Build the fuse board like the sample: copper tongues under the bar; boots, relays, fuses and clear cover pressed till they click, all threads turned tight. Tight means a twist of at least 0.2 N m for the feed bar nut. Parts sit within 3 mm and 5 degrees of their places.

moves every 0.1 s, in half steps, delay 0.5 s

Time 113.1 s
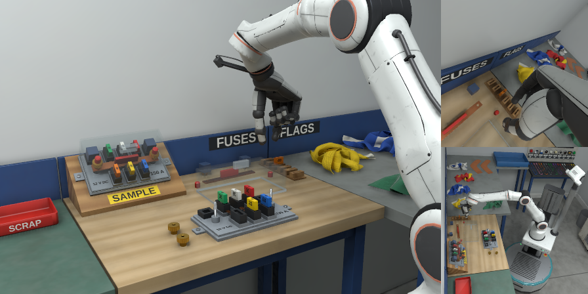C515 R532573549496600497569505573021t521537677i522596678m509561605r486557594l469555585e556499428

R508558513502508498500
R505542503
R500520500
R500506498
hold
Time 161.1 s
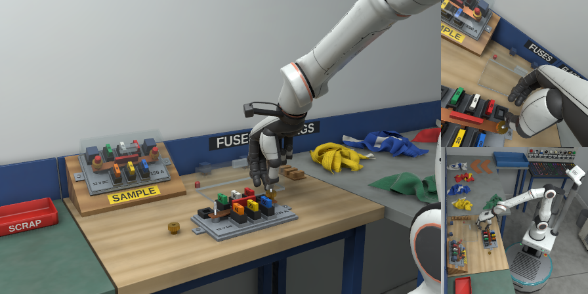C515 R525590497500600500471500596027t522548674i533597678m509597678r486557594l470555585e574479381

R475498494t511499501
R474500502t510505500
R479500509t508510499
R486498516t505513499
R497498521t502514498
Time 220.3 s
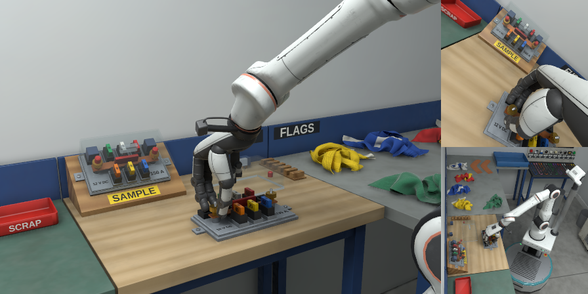C515 R494591467500600499446501584027t521542676i534590678m509590678r486557594l470555584e577478375

R500498500500470502500
R502500500500464500500
R502500500498458500500
R500498502500462502500
R500500500500478502500
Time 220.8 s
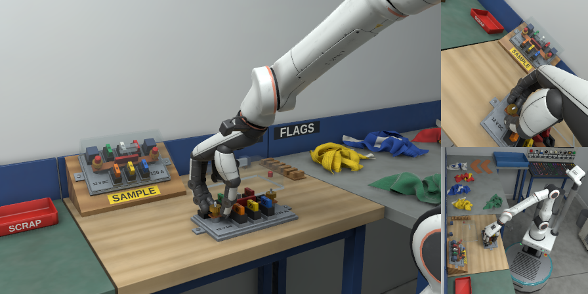C515 R495592467501600499425501566027t521542676i534590678m509590678r486557594l470555584e576478376

hold
R502500500
hold
hold
hold
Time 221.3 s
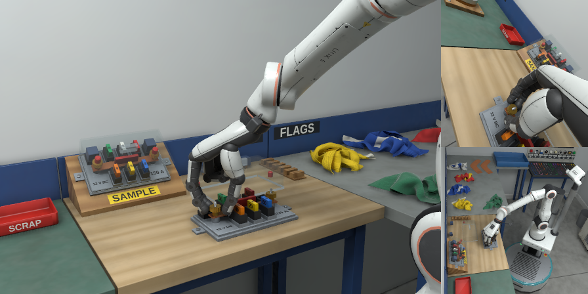C515 R494591468500600500407500538027t521542676i534590678m509590678r486557594l470555584e573479381

R502500498
hold
hold
Ri499499500m500499500
Rt500504500i499496500m500496500
Rm500496500
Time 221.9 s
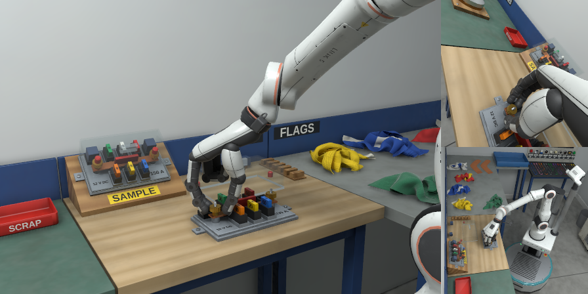C515 R494591468499600499406500535027t521542676i534590678m509590678r486557594l470555584e573479382

Ri500496500m500495500
Rt500503500i500501500m501500500
Rt500503500m500501500
hold
Rt501506498i500495499m499494498r500501499l500500499
Rt502514495i499490497m499489496r500500496l501501496
Rt502520493i498488497m499487495
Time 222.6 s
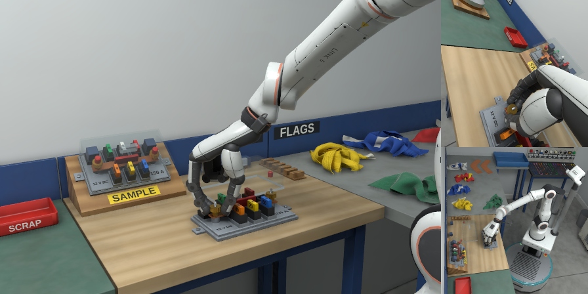C515 R494591468499600499406499535019t521546676i533587678m509586678r486557594l470555584e573479382

R502498498500502500500t502520493r500500496l501501496
R502498498500514500500t502521493i498490497r500500496l501501496
R502498498500528500500t502522492i498489496m500488495r500500496
R502498498500536498500t503525491i498487495m500487494r500501496l500501497
R500498498500538498500t504527490i498486495m500485493r500501496l500501497
R500498498500536500500r499501496l500501497
R502498500502534500500r499501496l500501497
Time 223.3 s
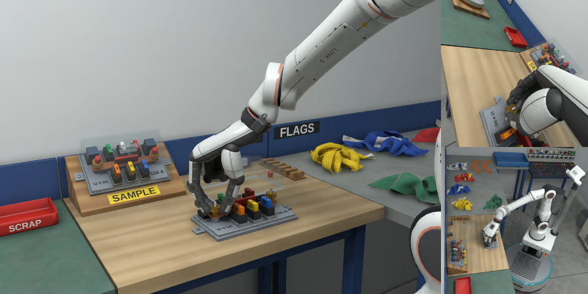C515 R495592467499600499406499535014t521549675i533586678m508585677r486557590l470556580e573479382

R502498498502532498500
R500498498500530500500t508527490r500502498l500501498
R500498498500528500500
R500498498500530498500
R500498498500530498500t510527490r499502499
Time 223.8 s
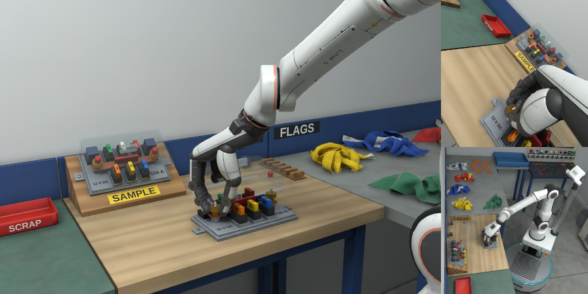C515 R494592467499600499422500562013t518550675i534584677m509585678r486558583l470558575e576478377

R500498498502530500500
R498498498502532500500
R498496500500536498500t512527490i496487495
R498496500500530498500
hold
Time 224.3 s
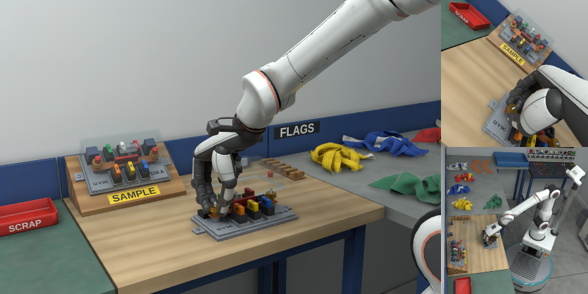C515 R495592467499600499442501582012t517550675i534584677m509584677r486560580l469559572e577478375

hold
R500496500500502500500t514528490i497486495m499486494
hold
hold
Rt507514496i498493498m500493497
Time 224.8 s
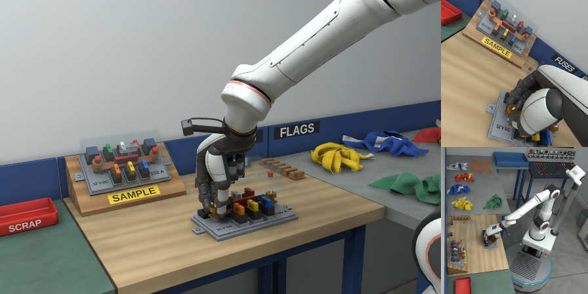C515 R494592467499600499468501595013t516550675i534584677m509584677r485561580l469559572e576478375

Rt499500500i499500500m501500500
Rt500499500i500501500m500501500
Rt500499500i500501500m500502500
Rt501499500i500502500m500502500
Rt501498500i500502500m500503500
Rt501498500i500503500m500503500
Rt501498499i500501499
Rt502498500i500500499r500498503l501498503
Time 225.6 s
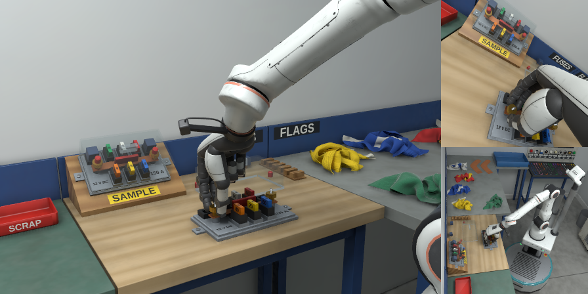C515 R494591467499600499469501595016t515548676i533586678m509585678r485561580l469559572e576478375

Rt503498501i500501500m500501500r501499505l500498505
R502500500500496500500t504498501i500501501r501496507l500497508
R502500500500488500500r501498508l500498507
R502500498500482500500r499500505l501500504
R500500498500474500500r499501505l501500502
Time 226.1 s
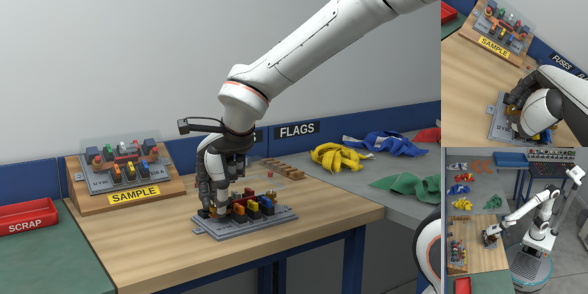C515 R494591467499600499470501595022t516545675i534589677m509589678r485561580l469559572e576478375

R502500500500470500500i500501500r499500503l501500502
R502500500500472500500r500500503
R502498500500472502500m500501500r500499502l501500502
R502500500500470502500
R502500500498470500500
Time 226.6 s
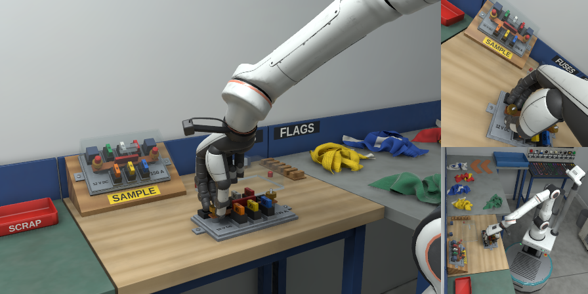C515 R494591467500600499462501593026t520543676i534590678m509590678r486557589l469556581e577478375

R502500500498472500500
R502500500500472500500
R502498500500470502500l500499501
R500498502500470502500
R500500502500466500500
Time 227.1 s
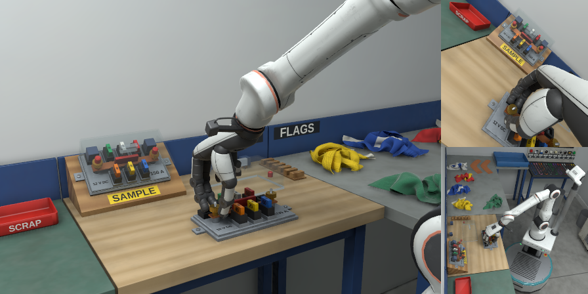C515 R494591467500600500438500578026t521543676i534591678m509591678r486557593l470556584e577478374

R502500500498460500500
R502498500498460502500
R500498500500476502500
R500500500
hold
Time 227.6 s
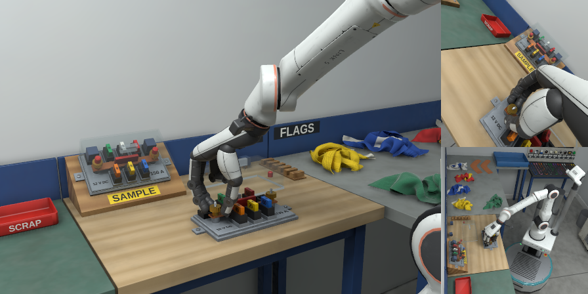C515 R495591467500600500419500558026t521543676i534591678m509591678r486557594l470555585e576478377

hold
Rt501502500i500497500m500497500
Rt501503500i500495500m500496500
Rm500496500
Rt500502501i500495500m500496500
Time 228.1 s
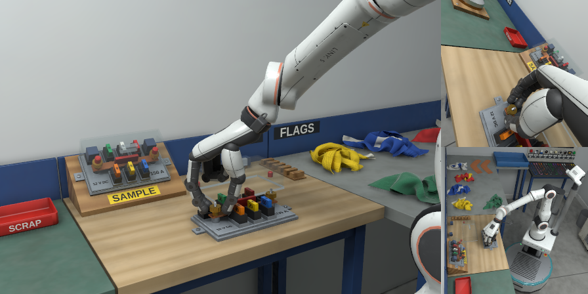C515 R494591468499600500406499535026t521543676i534591678m509591678r486557594l470555585e573479382

Rt500502501i500499500m500496500
Rt500503500i500501500m500501500
Rt500505500i500501500
Rt501508497i499494498m500495498l501501499
Rt502522492i498487496m500487495r500501496l501501497
Rt504533486i497481493m499481492r500500496l501501496
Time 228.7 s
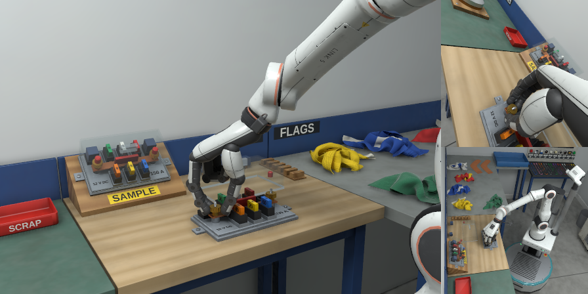C515 R495591468499600500406499535019t521546676i534587678m509587678r486557594l470555585e573479382

R500498498500502500500t503527490i498485495m499485494r500500496
R500498498500514500500m499486494r500500496l501501496
R500498498500528500500i497487496r500500496
R500498498500536498500t503528489i496486495r500501496l501501497
R499498496500538498500t505534487i496483494m500485493r500501496l500501497
R500498498500536500500t507537485i496480493m500482492r500501496l500501497
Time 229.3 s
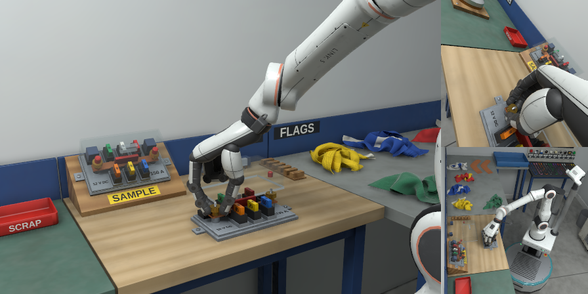C515 R495592468499600500407499535013t522550676i534585678m508585677r486557590l470556581e573479382

R500498500500534500500r500501496l500501497
R500498500502532500500t510536484i495482493m499481491r500501497l500501497
R500498500502530500500r499501497
R502498502500530498500t513536485r499502498l500501498
R502498502500532498500
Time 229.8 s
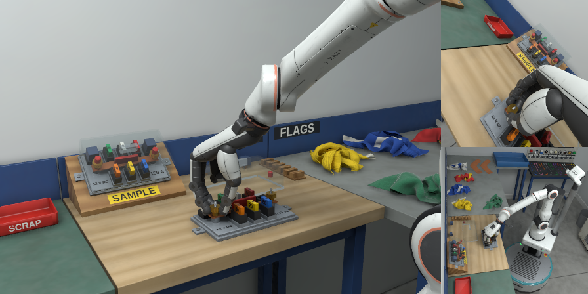C515 R495592467500600499420501560012t518551675i535584678m508585677r486558584l470558576e575478377

R503498504500532500500t515536484r500502499
R505496503500530500500
R505496505502520498500
hold
hold
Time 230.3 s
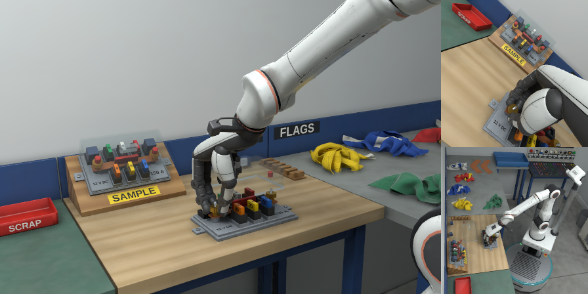C515 R494592467499600499441501581012t515551675i534583678m507585678r486559580l469560573e577478375

Rt510535485
R505496503t505517494i498492497m500490496
R505498503498502500500t499500500i500501500m500500501
R505498503498494500500t500499500m500501500
R505498503500486500500t500499500i500502500m500501500
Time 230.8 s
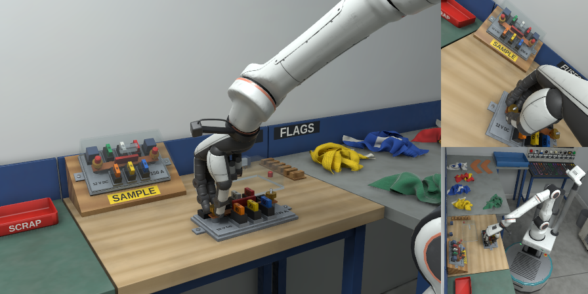C515 R494592467500600500455500589012t520551676i534582677m507586678r486561579l469560572e577478375

R504500501500480500500t500499499i500501499m500502499
R504500499500474500500t500498500i500502500m500504500
R504500499500470500500t501495500i499505500r500497504l500499502
R502500500498470500500i499505500m501502500r500497509l501497507
R502500500498472500500i499505500r500497509l501498505
R502498500498470502500i500502501r500499504l501498507
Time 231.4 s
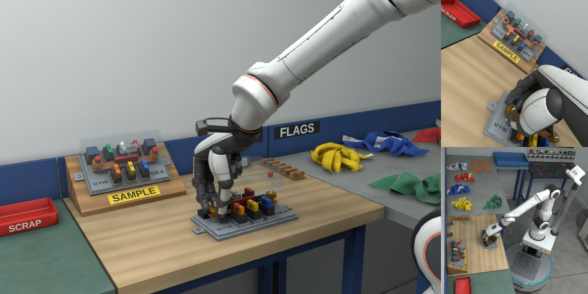C515 R494592467500600499446500584018t520547676i535585678m507588678r486561579l469560572e577478375

R500498500500470502500t501500501i500500501r500500503l501499506
R500498502500466502500r500500503
R500498500498464500500
R500498500498476500500r500500503l500499502
Rr500500503
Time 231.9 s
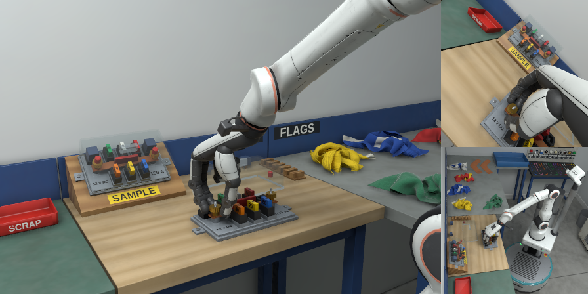C515 R495592467501600499427501568028t521542676i534592678m508591678r486557588l469557578e577478375

hold
hold
Rt500506500i500493500m501495500
hold
Rt500506500i500493500m500495500
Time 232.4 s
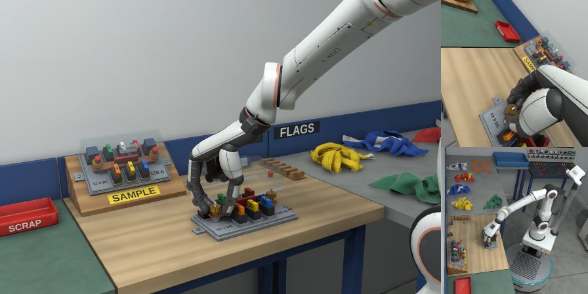C515 R495591467500600499411500546027t521542677i534591679m508591678r486557592l470555584e574479379

Rt500505499i500498499m500500499
Rt500506498i499494498m500496498
Rt502521493i498487496m499489496r500501497l501501497
Rt504533487i496480493m499482493r500500496l501501496
Rt504539483i496478491m499480491r500500496
R502500500500506500500r500500496l501501496
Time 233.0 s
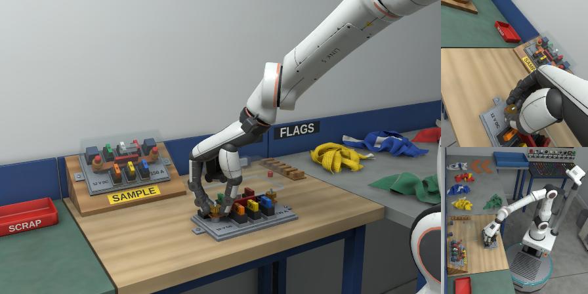C515 R494591467500600499412500547018t521548677i534586679m509587679r486557594l470555585e574479379

R502500500500518500500i496479492r500500496
R500498500500528500500r500500496l501501497
R500498500500530500500t506538484m498480491r500501496l500501497
R500498500502532500500
R502498500502532500500t509538483r499501496l500501497
R500498500500530500500
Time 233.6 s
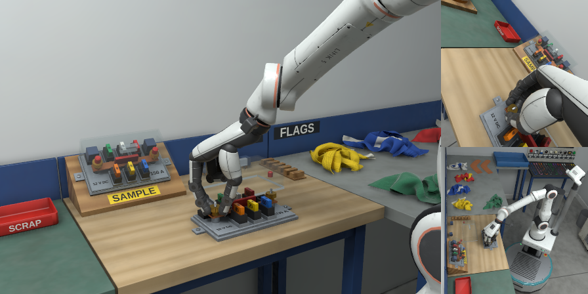C515 R495592467500600499412500548012t521550676i535583678m509586678r486557589l470556580e574479379

R500498502500530500500r499501497l500501497
R500498502500530498500
R500498502500530498500t513537484i494480492r500502498l500501498
R500498502500532500500
R502498502500532500500
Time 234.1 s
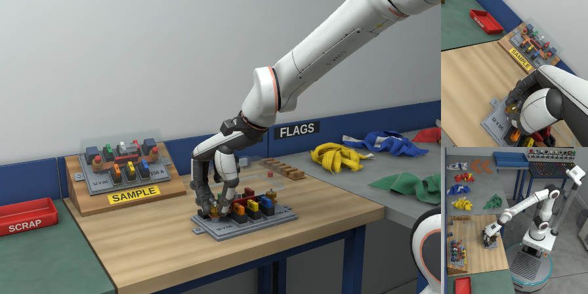C515 R495592467499600499429500571011t518551676i536582678m508585677r486558583l470558576e577478375

R503498504500534498500t515538483r499502499
R505498505500524498500
hold
hold
R505498503500504498500t512535486i495485494m500481491
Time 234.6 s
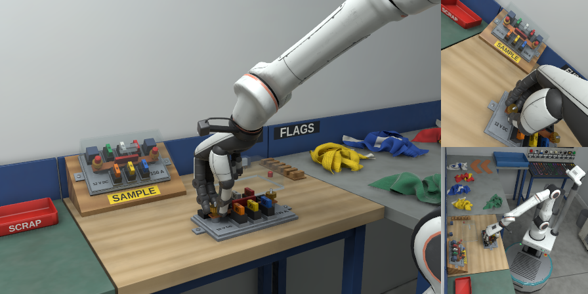C515 R494592467499600499454500589011t518551676i535580678m508586678r486560580l469560572e577478374

R503498504t506516495i497493497m500491496
Rt500499500i500501500m500499500
Rt500499500m500501500
R505490503t500499500i500502500m500502500
R504478501t500500499i500501500m500503500
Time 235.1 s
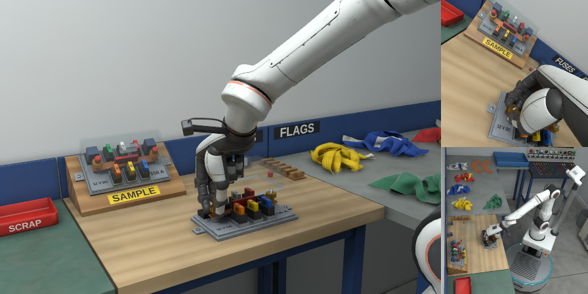C515 R494592467499600499465501594011t518551676i535580677m508586678r485561579l469560572e577478375

R508458513t500498499i500502499m500504500
R517448532500500500500t502493500i500509500m500506500r500498506l501498505
R529450558t503494501i499509500m501504500r500498505l500498504
R536456579500498500500t503496501i498506501m501500500r500497509l501497508
R542464591r500499506l500499505
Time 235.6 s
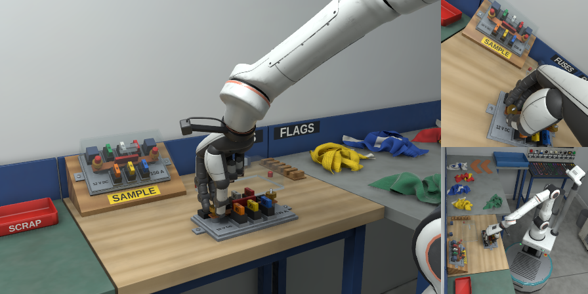C515 R494591467500600499466501594017t517547676i536583678m508588678r485561579l469560572e577478375

R545472594500498500500t501500500r500500505l500501504
R545474598502498500500r500500503l501500502
R545474598502498500500t501500500r500500503l501500502
R545474598502498500500
R547476596r500499502l501499502
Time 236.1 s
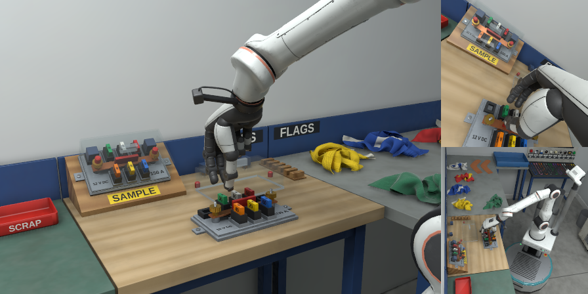C515 R500579479499600499466501594030t520541677i535592678m508594678r486558585l469557577e577478375

R545476596504498499500r500499502
R545476594
R545476594502498500500l500500501
R545480596
R542494593502498500500
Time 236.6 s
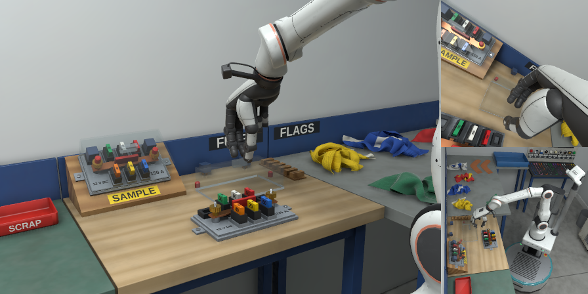C515 R512571506499600498463502593030t521541677i534592678m509592678r486558592l469557583e571480388

R539512585
R533540568
R524566549504500499500
R512580526
R503582510
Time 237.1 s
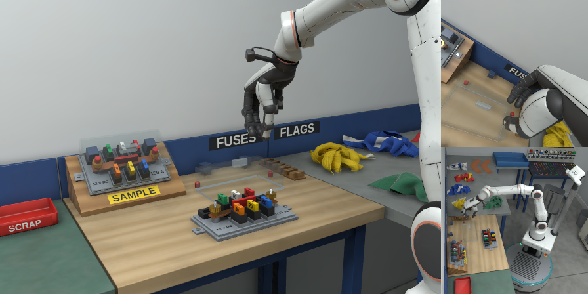C515 R525565533499600498461501592030t521541677i534592678m509592678r486557594l469556585e569485407

R500578500
R499570496
R499550496
R499530496
R499512496
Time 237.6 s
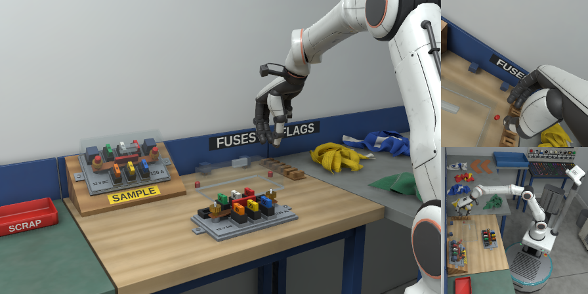C515 R533578551500600498460501592030t521541677i534592678m509592678r486557594l469556585e569493423

hold
hold
hold
hold
hold
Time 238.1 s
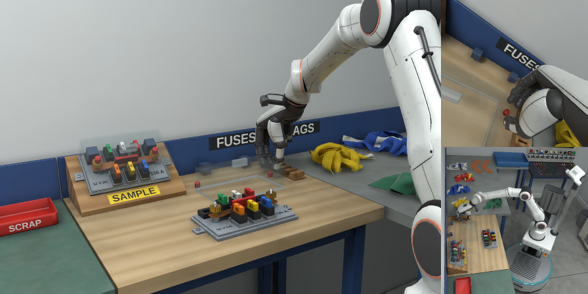C515 R533594551500600499460501592030t521541677i534592678m509592678r486557594l469556585e568496427

R498498498
hold
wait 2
R500508498500498500500t500505500i500494500m500494500
R502518498
R502522498t500505500i500494500m500494500
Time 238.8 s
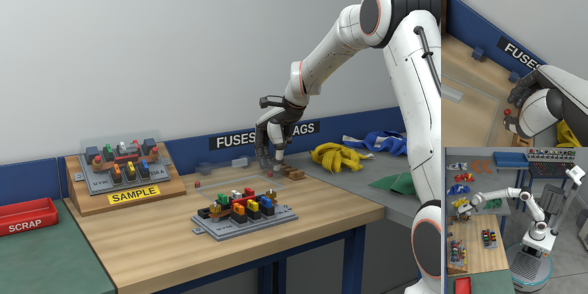C515 R533595551500600499461500592030t521541677i534592678m509592678r486557594l469556585e568496427

R500514498t500504500i500494500m500494500
R500506500t500504500i500494500m500494500
Rt500504500i500493500m500494500
Rt500505500i500493500m500494500
Rt500505500i500493499m500494499
Rt500501499i499498499m500499499
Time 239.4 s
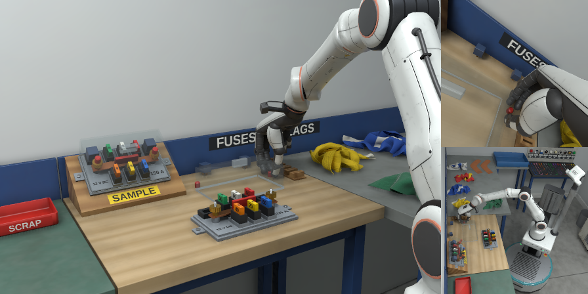C515 R533599551500600499460501592018t521546677i534585678m509585678r486557594l469556585e568497428

Rt500505498i499498498m500498498r500500498l501500499
Rt501509497i499497498m500497498r500500496l501501496
Rt501511497i499495498m500496498r500500496
Rr500500496l501501496
Rr500500496l501501497
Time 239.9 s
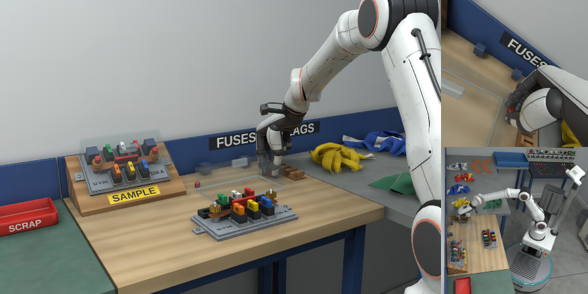C515 R533599551500600499460500592005t521550677i534576679m509577679r486557594l469556585e568497428

Rr500501496l501501497
R500496498r500501496l500501497
R500488498
R500474498r500501496l500501497
R500450498
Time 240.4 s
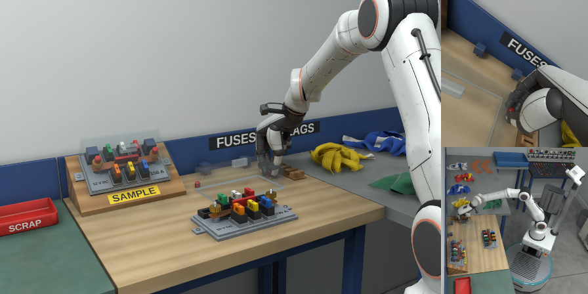C515 R533599551500600499460500592004t522552676i534577678m509577678r486557589l470557580e568497428

R499428496r500501496l500501497
R500408490
R499398478r499502498l500500498
R497408452500498500500
R493424424500496500500
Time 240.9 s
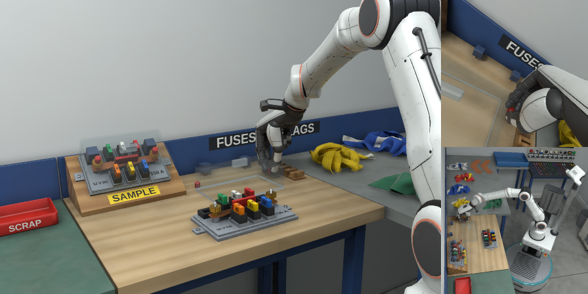C515 R533596551500600499460500592004t522552676i534577678m509577678r486558583l469559575e568496427

R491456402498494500500
R489484390498494500500
R489506386498494500500
R489512386
R489516386496496499500
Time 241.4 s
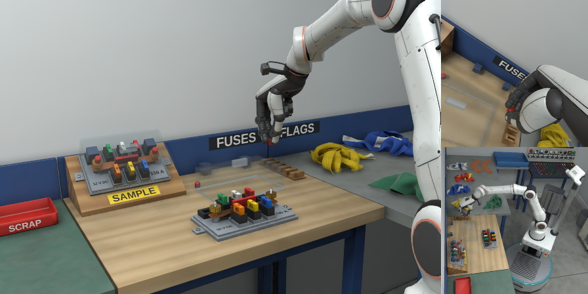C515 R532570541499600501459499591004t522552676i534577678m509577678r485560580l469559572e570487413

R491518386496494499500
R489522390496494499500
R490528396496494501500
R491538416
R495546440498496498500
